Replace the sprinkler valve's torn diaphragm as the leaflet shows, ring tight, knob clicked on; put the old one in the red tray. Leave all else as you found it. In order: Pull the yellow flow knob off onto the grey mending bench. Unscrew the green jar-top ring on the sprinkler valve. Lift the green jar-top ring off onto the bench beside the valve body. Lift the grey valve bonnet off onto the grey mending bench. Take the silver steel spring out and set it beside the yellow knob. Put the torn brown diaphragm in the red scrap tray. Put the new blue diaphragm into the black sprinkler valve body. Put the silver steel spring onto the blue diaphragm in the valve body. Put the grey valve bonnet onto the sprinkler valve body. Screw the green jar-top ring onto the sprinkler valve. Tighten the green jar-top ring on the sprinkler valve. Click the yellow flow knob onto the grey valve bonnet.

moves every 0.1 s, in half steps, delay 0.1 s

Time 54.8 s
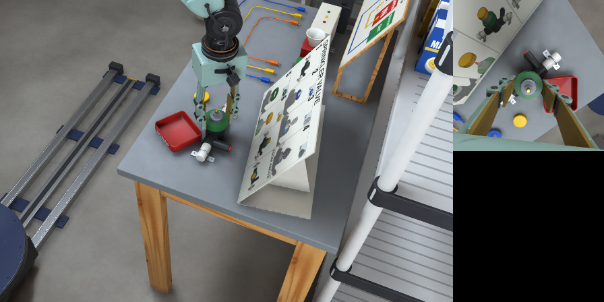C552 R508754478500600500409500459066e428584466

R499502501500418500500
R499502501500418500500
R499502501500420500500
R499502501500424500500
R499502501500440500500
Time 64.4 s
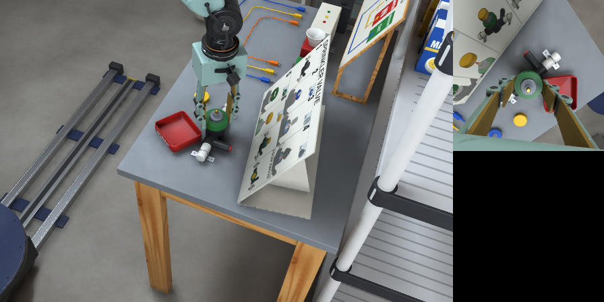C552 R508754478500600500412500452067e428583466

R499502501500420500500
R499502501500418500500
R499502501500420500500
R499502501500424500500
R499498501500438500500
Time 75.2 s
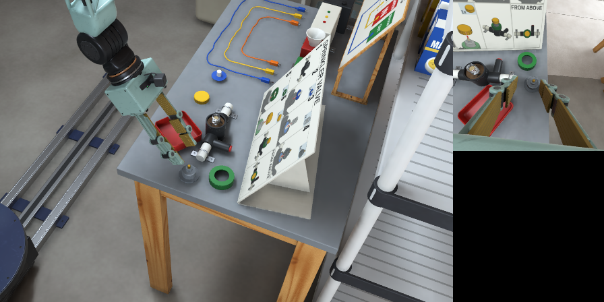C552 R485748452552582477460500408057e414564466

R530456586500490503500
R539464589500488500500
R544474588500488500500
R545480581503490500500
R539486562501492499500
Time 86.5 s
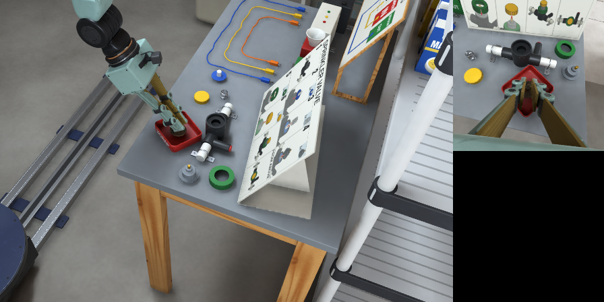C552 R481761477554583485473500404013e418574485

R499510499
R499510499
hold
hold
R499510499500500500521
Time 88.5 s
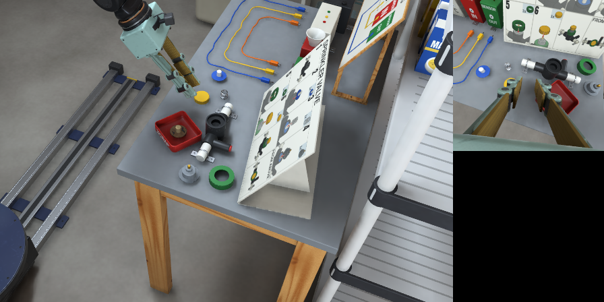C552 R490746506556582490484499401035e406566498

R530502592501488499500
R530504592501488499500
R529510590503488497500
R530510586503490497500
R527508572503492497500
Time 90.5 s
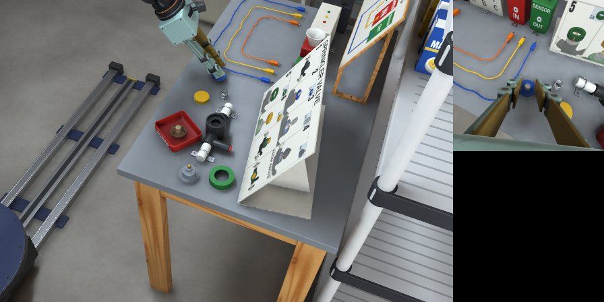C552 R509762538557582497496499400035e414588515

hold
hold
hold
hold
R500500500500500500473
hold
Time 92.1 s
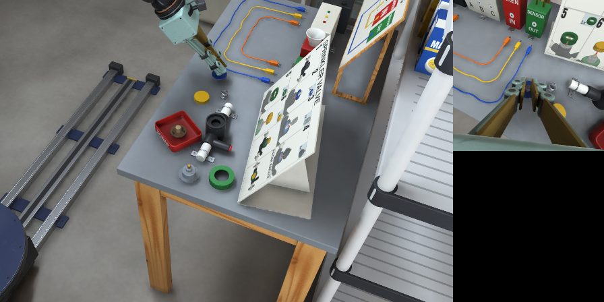C552 R509755531558582496493500400013e412581510

R498466407499512501500
R496468402497514500500
R496474402497514500500
R495478401497514500500
R496480402499514501500
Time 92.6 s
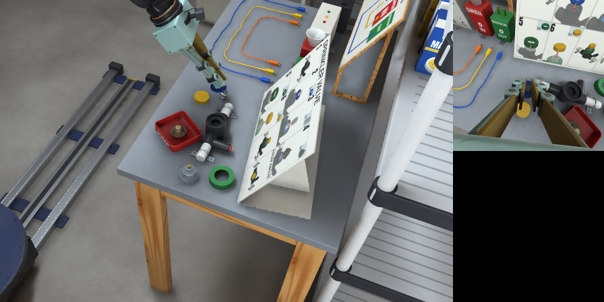C552 R509746505557581490482501402013e412571495

R495484401499514501500
R496488402497512500500
R495492410497510500500
R496500432497508500500
R498508455499506501500
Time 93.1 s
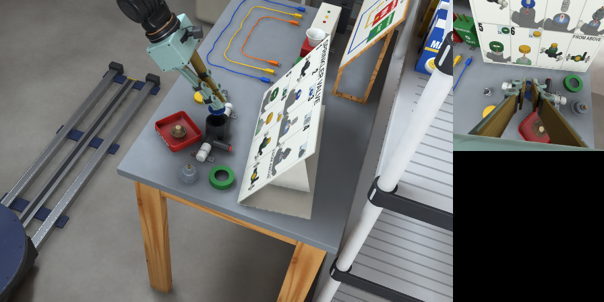C552 R508743481556582485473501404013e413567481

R497508479
R500504494
hold
hold
hold
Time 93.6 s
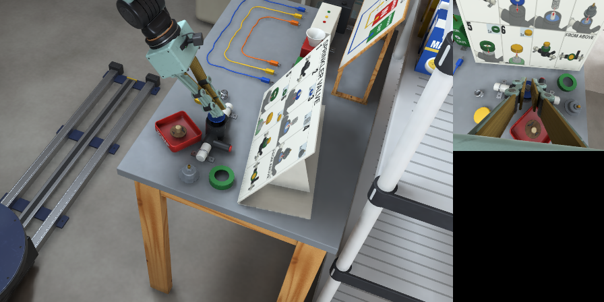C552 R507744478555582484472500404013e414567480

hold
R500508497
R500518497
R500522500
R500520500
R500516500
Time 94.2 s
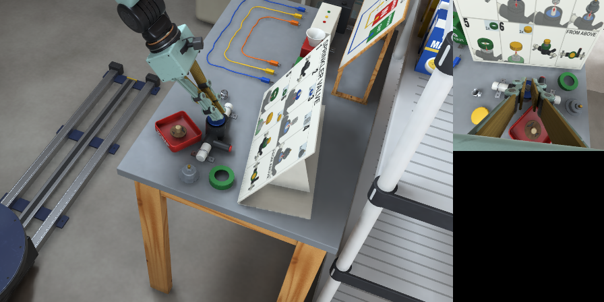C552 R507748478555582484472500404013e416571480

R500516500
R499512501
hold
R500500500500500500500
hold
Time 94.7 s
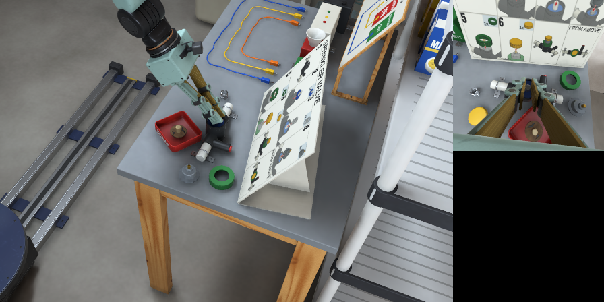C552 R507751478555582484472500404013e418572480

hold
hold
R500502500500500500522
hold
hold
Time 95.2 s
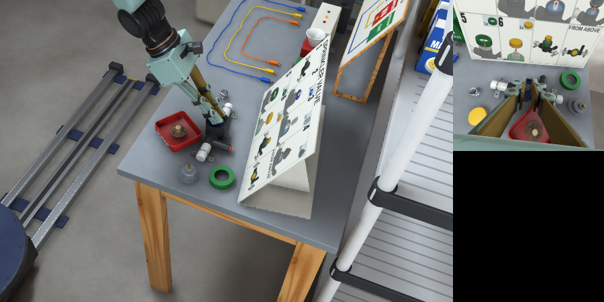C552 R507751478555582484471500404024e418573480

hold
hold
hold
R493490505500500500506
R482474514
R478470537500496500500
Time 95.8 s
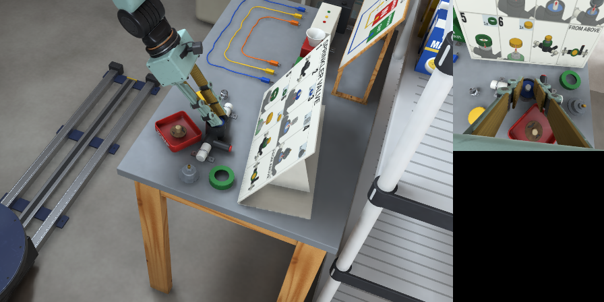C552 R506750479555582484472500404037e416570481

R482480568500492500500
R491498594499490501500
R498510603499488501500
R505518602500488500500
R508522599501488501500
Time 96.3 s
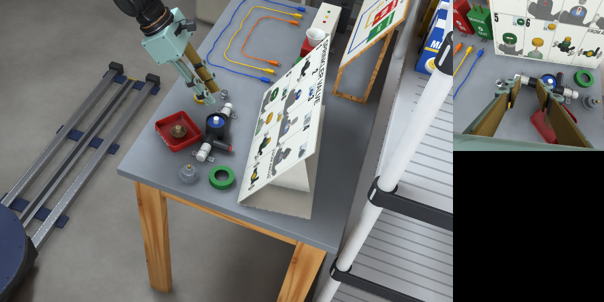C552 R503748501556582488480499402042e412571495

R509520586503488500500
R510520560
R508510536501496499500
R505504515
R501500501503498500500
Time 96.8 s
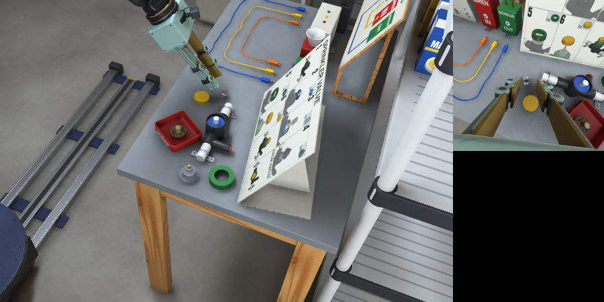C552 R505752518557582491486499401042e412576504

R501500499503498500500
hold
hold
hold
R513518498
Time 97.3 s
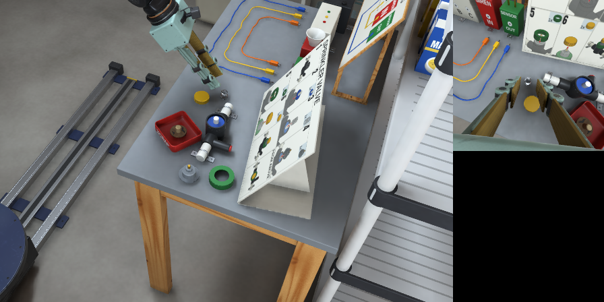C552 R505752518557582492487500401042e412576503

R527538497
R534550495
R530544497
R521532497
R515522498
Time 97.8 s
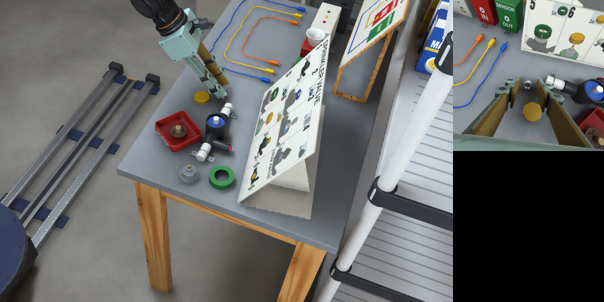C552 R512763517556582492486499401042e419587503

hold
hold
hold
hold
hold
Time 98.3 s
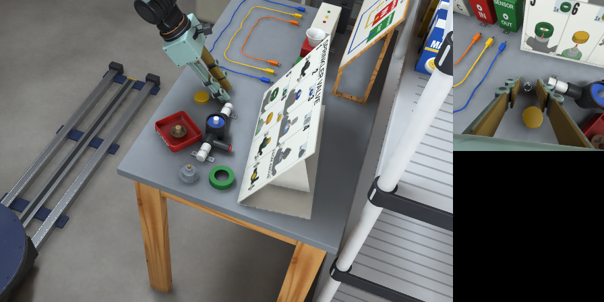C552 R513764517557582492487500401042e420588503

R500500500500500500472
hold
hold
hold
hold
hold
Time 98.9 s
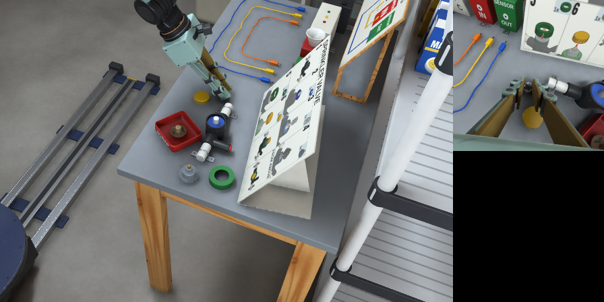C552 R514764517557582492487500401021e420588503

hold
hold
R500472494500502500500
R498442482500504500500
R489426452499508501500
R486434426500510503500
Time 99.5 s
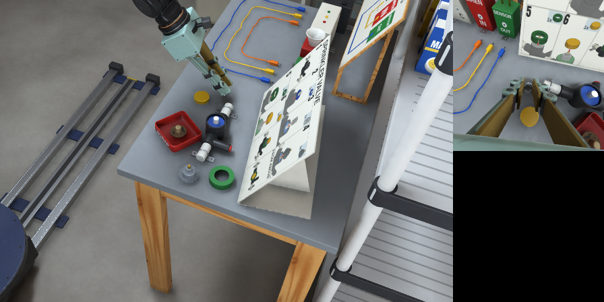C552 R513754512557581491484500401021e416579499

R487446407500512503500
R483456399499512501500
R483470396497512500500
R483480399497512500500
R487496419499510501500
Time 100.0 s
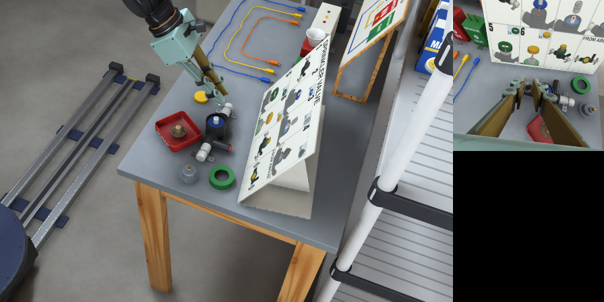C552 R508742486556582486475501403021e413567483

R490508445499508501500
R496510472
hold
hold
hold
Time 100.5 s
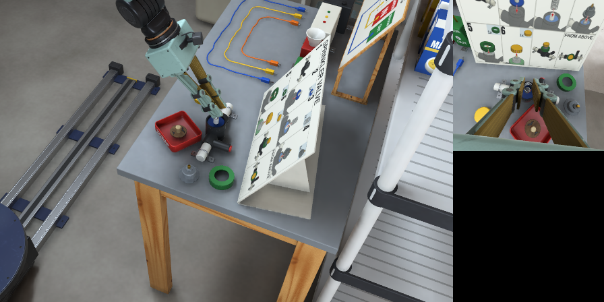C552 R507744478555582484472500404021e414567479

hold
R500510500
R500518500
R500522500
R499520499
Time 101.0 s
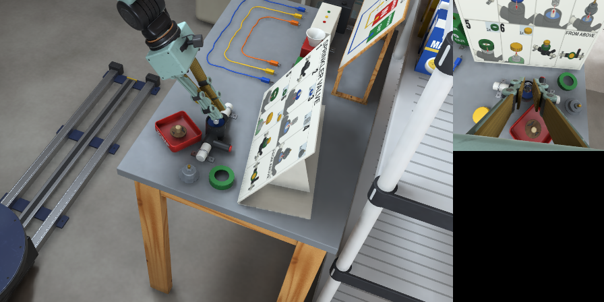C552 R507747478555582484471500404021e415569480

R500520500
R500518500
R500512500
hold
hold
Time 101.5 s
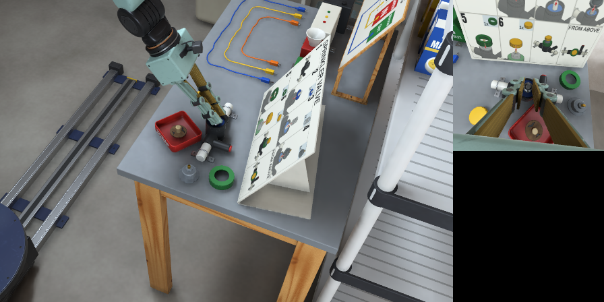C552 R507750478555582484471500404021e417572480

R500500500500500500521
hold
hold
hold
hold
hold
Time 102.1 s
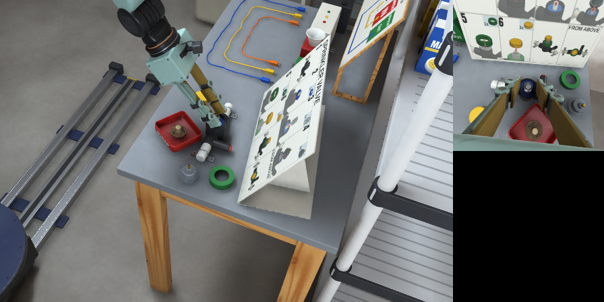C552 R507750478555582484471500404042e417572480

R497498500500500500516
R483480501500502500500
R464462495500504500500
R449462467500506503500
R440480435500510503500
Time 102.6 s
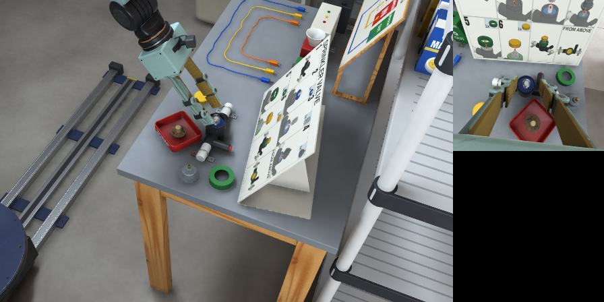C552 R500744476554582482469500405058e412565479

R440500414500512503500
R444512407500514503500
R451524402500516506500
R458528406499514504500
R469526427499510504500
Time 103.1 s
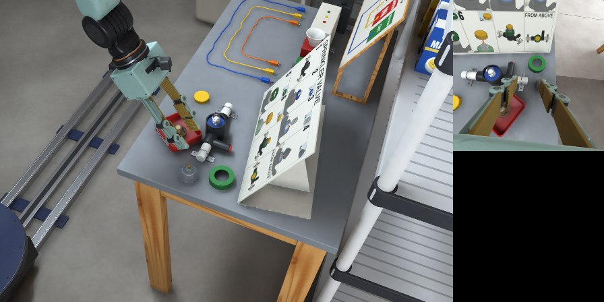C552 R486747451551583478458501409058e413563465

R480522450
R490512472497504503500
hold
hold
hold
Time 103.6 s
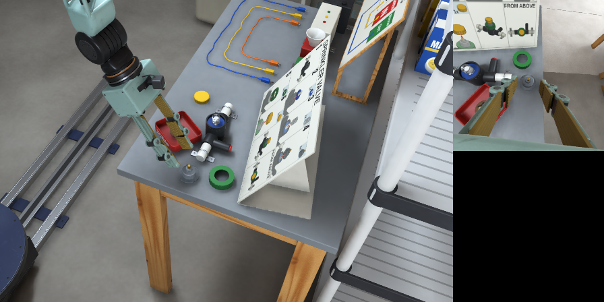C552 R483750444549584476456500410058e415564461

hold
R512520495
R523542489
R529552486
R525544487
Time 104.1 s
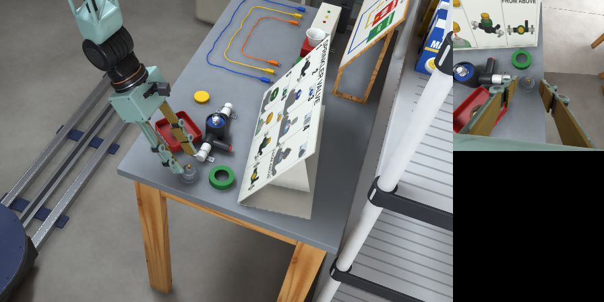C552 R487758442548584475455499411058e421571460

R521532489
R514524494
hold
R501502501
hold
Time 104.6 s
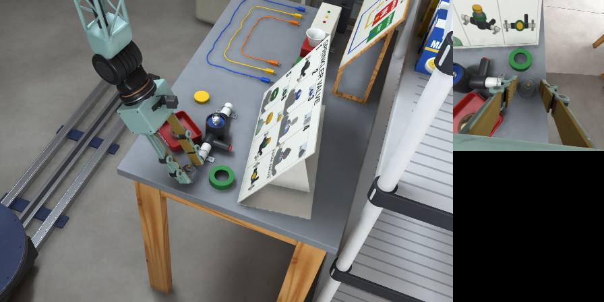C552 R490763441548584475455500411058e424577459

R500500500501500499469
hold
hold
hold
hold
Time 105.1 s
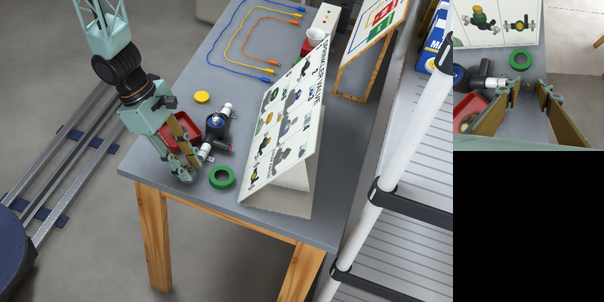C552 R490763441549584476455500411037e424577459

hold
hold
hold
R502476504500498500500
R506450511500496500500
R511432529499494501500
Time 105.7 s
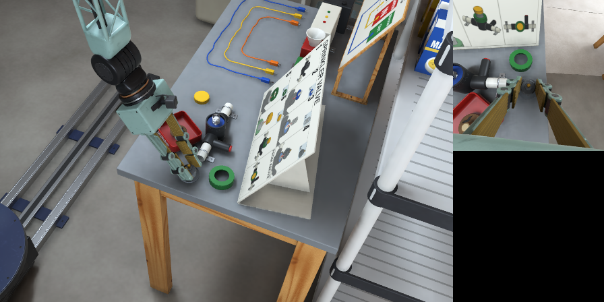C552 R491760442550584476456500410037e421572459

R522430547499492501500
R529438564500492500500
R534450573500490500500
R538464580500490500500
R540470584501490499500
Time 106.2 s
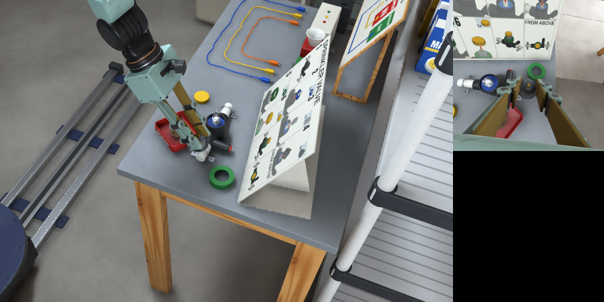C552 R498743457550584480464499407037e412562469

R538480583501490499500
R538490577501490499500
R530502559501492499500
R519508539
R509506516503496497500
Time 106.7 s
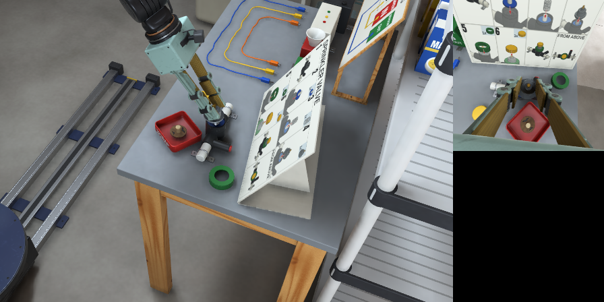C552 R507741477551584483470499405037e412564478

R504502504
hold
hold
hold
R499510501
